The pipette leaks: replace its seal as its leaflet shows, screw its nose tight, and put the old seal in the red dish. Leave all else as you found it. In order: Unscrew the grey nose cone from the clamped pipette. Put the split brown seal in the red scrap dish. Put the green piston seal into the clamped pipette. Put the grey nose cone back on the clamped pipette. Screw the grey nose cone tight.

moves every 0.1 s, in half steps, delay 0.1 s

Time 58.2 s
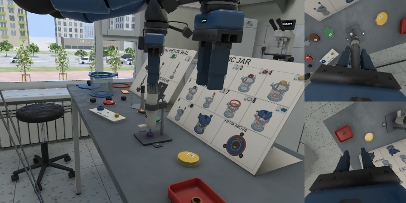C516 R528520354500600500476500597036e450480350 L502530408500600500490500401035e426476432

L498498500500498500500
L498498500500484500500
L498498500500464500500
L500500500500434500500
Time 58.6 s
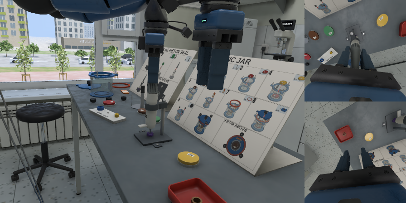C516 R528520354500600500476500597036e450480350 L501530408500600500499500400035e426476432

L500500500500408500500
L500498500500396500500
L498498500500394500500
L498500500500394500500
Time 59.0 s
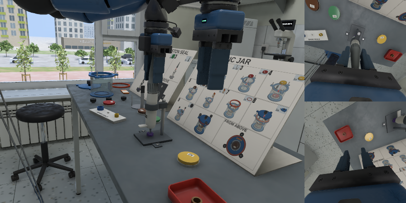C516 R528520354500600500476500597036e450480350 L502529408500600500564500423035e426476432

L500500500500394500500
L500500500500394500500
L500498500500394500500
L500498500500394500500
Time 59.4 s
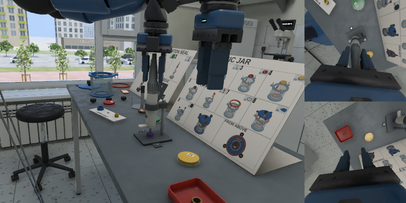C516 R528520354500600500476500597036e450480350 L501530408500600500600500494035e426476433

L500500500500394500500
L500500500500394500500
L498500500500394500500
L498498500500394500500
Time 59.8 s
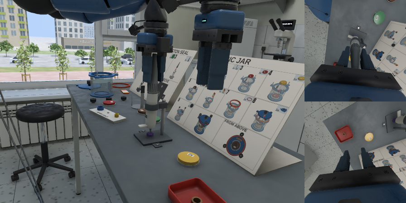C516 R528520354500600500476500597036e450480350 L502530408500600500573500568035e426476433

L500498500500396502500
L500500500500394502500
L500500500500394500500
L500500500500394500500
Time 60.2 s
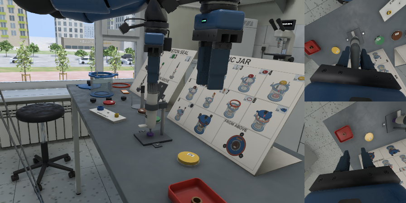C516 R528520354500600500476500597036e450480350 L501530408500600500500500600035e426476432

L500500500500394500500
L498498500500394500500
L498500500500394500500
L500500500500394500500
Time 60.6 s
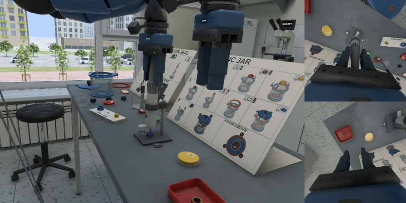C516 R528520354500600500476500597036e450480350 L501530408500600500428500569035e426476433

L500498500500402500500
L500498500500440500500
L500500500500480500500
hold
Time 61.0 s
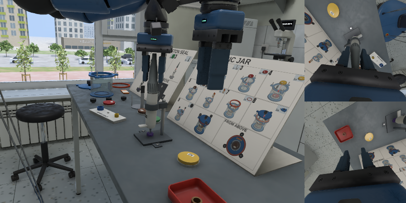C516 R528520354500600500476500597036e450480350 L502530408500600500402500519035e426476433

L498500500500500500465
hold
hold
L500498500
hold
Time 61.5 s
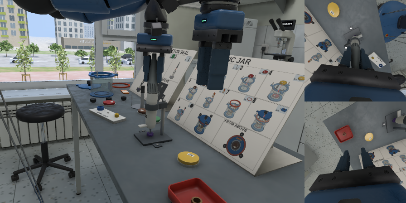C516 R528520354500600500476500597036e450480350 L502530408500600500402500518025e426476433

hold
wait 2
L500498500500544500500
L500498500500586500500
L498498500500600500500
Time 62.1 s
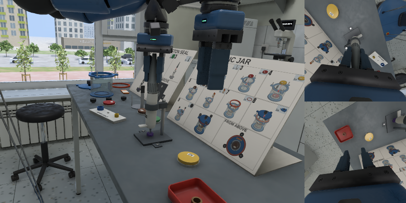C516 R528521354500600500476500597036e450480350 L502530408500600500405500531025e426476433

L498498500500600500500
L498498500500600500500
R498498500 L498498500500600500500
L498498500500600500500
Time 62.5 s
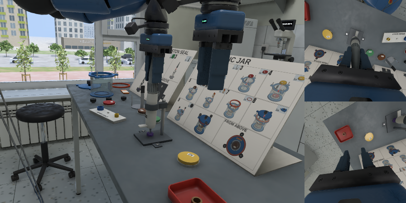C516 R528521354500600500476500597036e450480350 L502530408500600500453500588025e426476433

L498498500500600500500
L498498500500600500500
L498498500500600500500
L498498500500600500500
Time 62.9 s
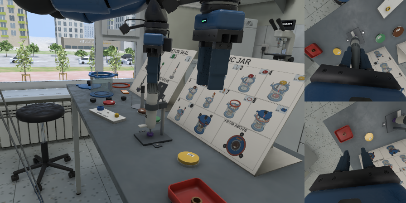C516 R528521354500600500476500597036e450480350 L502530408500600500528500596025e426476432

L498498502500600500500
L498498502500600500500
L498498502500600500500
L498498502500600500500
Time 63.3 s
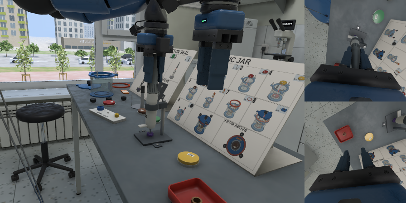C516 R528521353500600500476500597036e450480350 L502530408500600500587500549025e426476432

L498498502500600500500
L498498502500600500500
L498496502500600500500
L500496502500600502500
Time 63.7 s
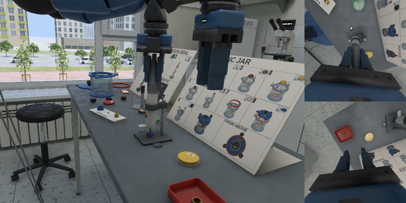C516 R528521353500600500476500597036e450480350 L501530408500600500597500475025e425476432

L500496502500600502500
L500496502500600500500
L500496502500600500500
L500496502500602500500
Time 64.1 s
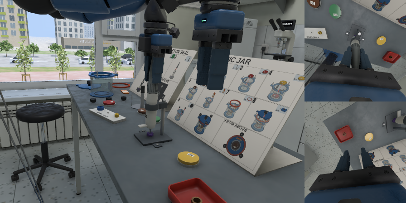C516 R528520354500600500476500597036e450480350 L501530408500600500552500415025e426476432

L500496502500594500510
L500496502500556500500
L500496500500520500500
hold
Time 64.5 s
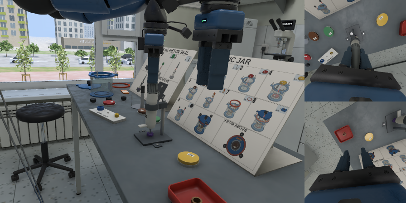C516 R528520354500600500476500597036e450480350 L501530408500600500491500400025e425476433

hold
hold
L500500500500496500500
L500500500500482500500
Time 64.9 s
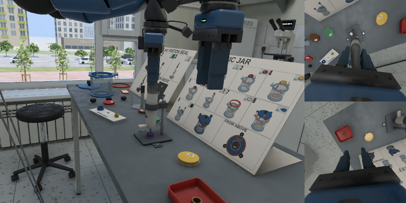C516 R528520354500600500476500597036e450480350 L501529408500600500490500401035e426476432

L498502500500464500500
L498502500500434500500
L500500500500408500500
L500498500500396500500
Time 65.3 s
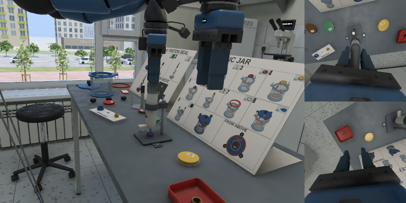C516 R528520354500600500476500597036e450480350 L501530408500600500519500402035e426476433

L500500500500394500500
L498500500500394500500
L498498500500394500500
L500500500500394500500
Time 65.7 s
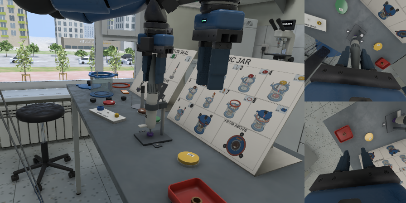C516 R528520354500600500476500597036e450480350 L501530408500600500584500446035e426476433

L500500500500394500500
L500498500500396500500
L500498500500396500500
L500500500500394500500
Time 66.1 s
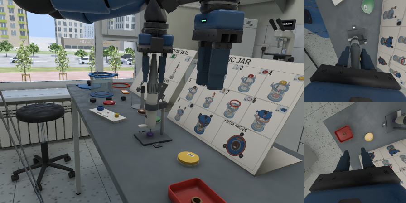C516 R528520354500600500476500597036e450480350 L501530408500600500597500524035e426476433

L498500500500394500500
L498498500500394500500
L500498500500394500500
L500500500500394500500
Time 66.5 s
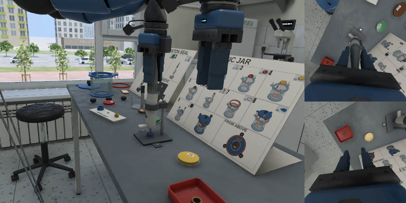C516 R528520354500600500476500597036e450480350 L501530408500600500550500587035e425476432

L500500500500394500500
L500500500500394500500
L500498500500394500500
L498500500500394500500
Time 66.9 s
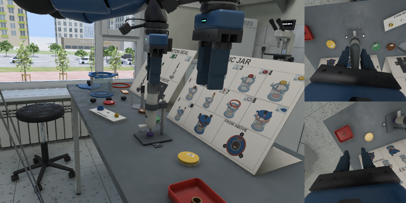C516 R528520354500600500476500597036e450480350 L502530408500600500471500596035e426476432

L498500500500394500500
L498500500500394500500
L500498500500402500500
L500498500500440500500
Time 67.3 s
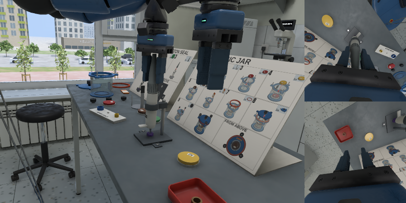C516 R528520354500600500476500597036e450480350 L501530408500600500410499544035e426476432

hold
L500500500500498498500
L500500500500500498465
L498500500500500500500
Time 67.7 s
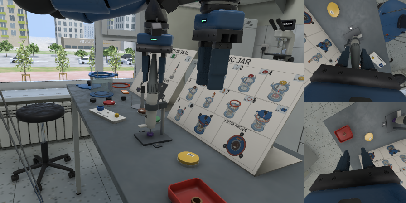C516 R528520354500600500476500597036e450480350 L502530408500600500402500519035e426476432

hold
hold
hold
hold
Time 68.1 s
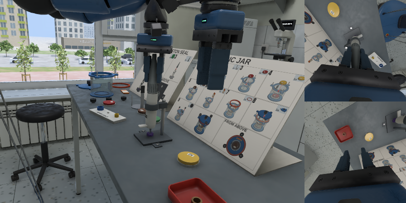C516 R528520354500600500476500597036e450480350 L502530408500600500402500519025e426476432

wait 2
L500498500500542500500
L500498500500586500500
L498498500500600500500
L498498500500600500500
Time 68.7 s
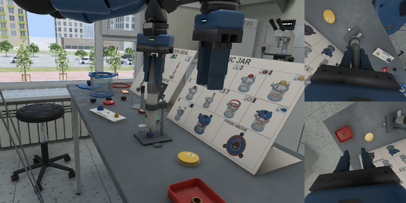C516 R528520354500600500476500597036e450480350 L502530408500600500413500549025e426476432

L498498500500600500500
L498498500498600500500
L498498500498600500500
L498498500500600500500
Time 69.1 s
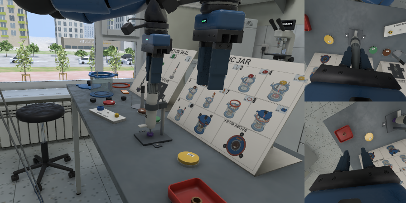C516 R528521354500600500476500597036e450480350 L502530408500600500471500596025e426476433

L498498500500600500500
L498498500500600500500
L498498502500600500500
L498498502500600500500
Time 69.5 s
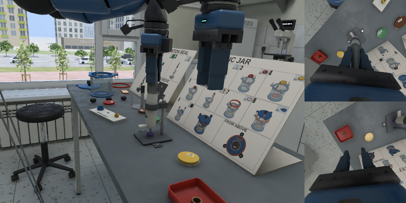C516 R528521354500600500476500597036e450480350 L502530408500600500546500589025e426476432

L498498502500600500500
L498498502500600500500
L498498502500600500500
L498498502500600500500
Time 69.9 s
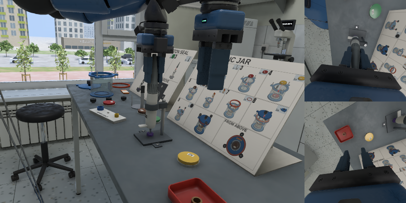C516 R528521353500600500476500597036e450480350 L502530408500600500595500532025e426476433

L498498502500600500500
L498498502500600500500
L500498502500600500500
L500498502500600500500
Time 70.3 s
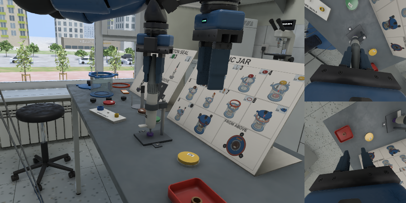C516 R528520353500600500476500597036e450480350 L501530408500600500590500457025e426476433

L500498502500600500500
L500498502500600500500
L500498502500600500500
L500498502500594500510
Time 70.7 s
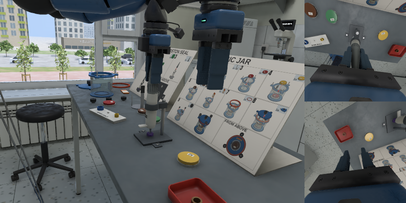C516 R528520354500600500476500597036e450480350 L501530408500600500535500406025e426476432

L500498502500558500500
L500498502500520500500
hold
L500500498500496500500
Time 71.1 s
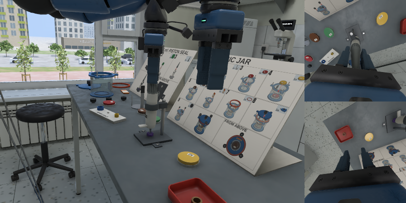C516 R528520354500600500476500597036e450480350 L501530408500600500490500401035e426476433

L500500498500482500500
L498500500500464500500
L498500500500434500500
L500500500500408500500
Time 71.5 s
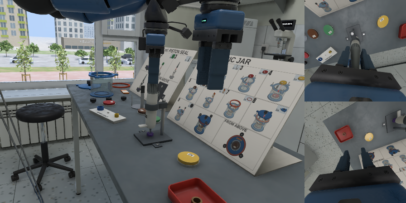C516 R528520354500600500476500597036e450480350 L501530408500600500504500400035e426476433

L500500500500398500500
L500500500500394500500
L498500500500394500500
L498498500500394500500
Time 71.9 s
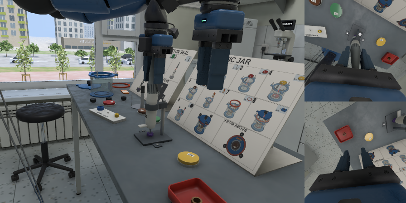C516 R528520354500600500476500597036e450480350 L502530408500600500571500430035e426476433

L500498500502394500500
L500500500502394500500
L500500498500394500500
L500500500500394500500
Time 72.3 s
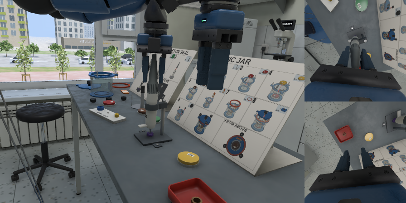C516 R528520354500600500476500597036e450480350 L501530408500600501600500504035e426476432

L500498500500394500500
L498498500500394500500
L498500500500396500500
L500500500500394500500
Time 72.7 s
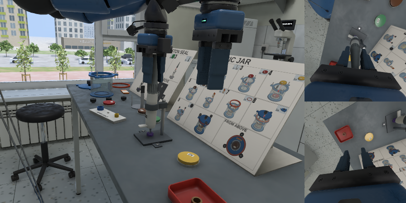C516 R528520354500600500476500597036e450480350 L501530408500600500566500575035e426476432

L500498500500394500500
L500498500500394500500
L500500500500394500500
L500500500500394500500
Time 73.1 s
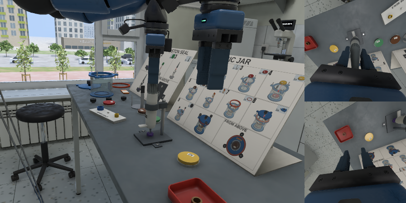C516 R528520354500600500476500597036e450480350 L501530408500600500491500600035e426476432

L498500500500394500500
L498500500500394500500
L500500500500396500500
L500498500500402500500
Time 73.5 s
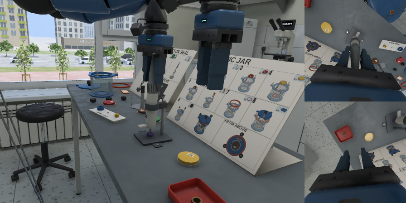C516 R528520354500600500476500597036e450480350 L501530408500600500421500561035e426476432

L500498500500440500500
L498500500500480500500
hold
L500500500500500498465
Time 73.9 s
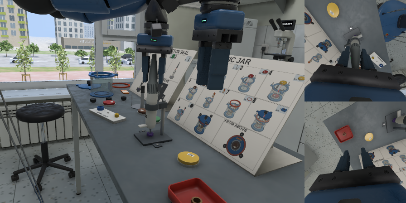C516 R528520354500600500476500597036e450480350 L501530408499600500402499519035e426476432

L500498500
hold
hold
hold
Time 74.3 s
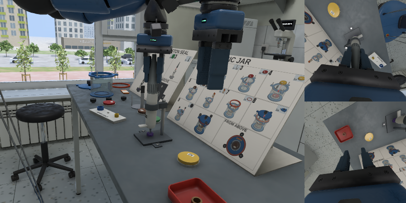C516 R528520354500600500476500597036e450480350 L502530408500600500402500519025e425476433

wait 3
L498500500500542500500
L498500500500586500500
L498500500500598500500
L498500500500598500500
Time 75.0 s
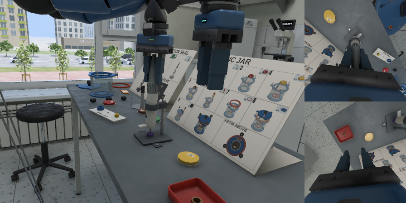C516 R528520354500600500476500597036e450480350 L502530408500600500413500549025e425476433

L498500500500600500500
L498500500500600500500
L498500500500600500500
L498500500500600500500
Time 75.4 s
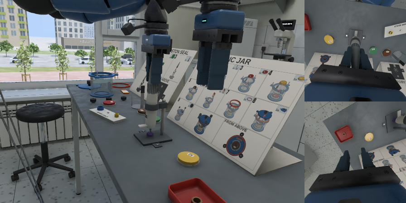C516 R528520354500600500476500597036e450480350 L502530408500600500470500596025e426476433

L498498500500598500500
L498498500500600500500
L498498500500600500500
L498498502500600500500
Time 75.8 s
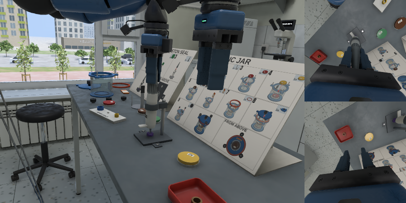C516 R528521354500600500476500597036e450480350 L502530408500600500545500589025e426476432

L498498502500598500500
L498498502500598500500
L498498502500600500500
L498498502500600500500
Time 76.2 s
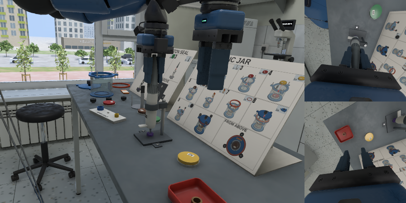C516 R528520353500600500476500597036e450480350 L502530408500600500594500534025e426476432

L498498502500600500500
L498498502500598500500
L500498502500590500500
L500498502500580500500
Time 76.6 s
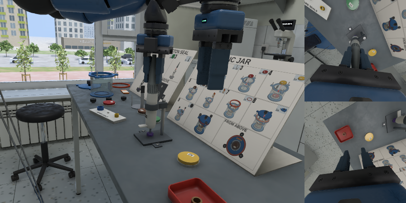C516 R528520353500600500476500597036e450480350 L501530408500600500591500459025e426476432

L500498502500576500500
L500498502500578500500
L500498502500578500500
L498498500500578500500
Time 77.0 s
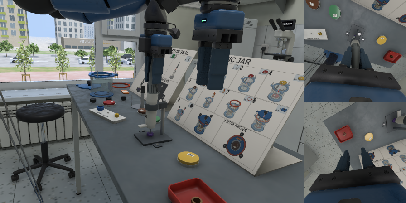C516 R528520354500600500476500597036e450480350 L502530408500600500552500414024e426476433

L496498500500580500500
L496498500500576500519
L498498500500546500500
L498498500500516500500
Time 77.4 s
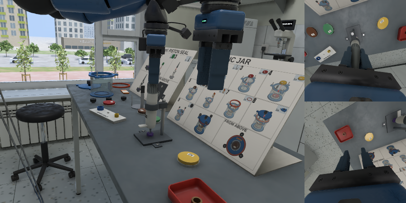C516 R528520353500600500476500597036e450480350 L502530408500600500497500400025e426476433

L500498502500504500500
hold
hold
hold
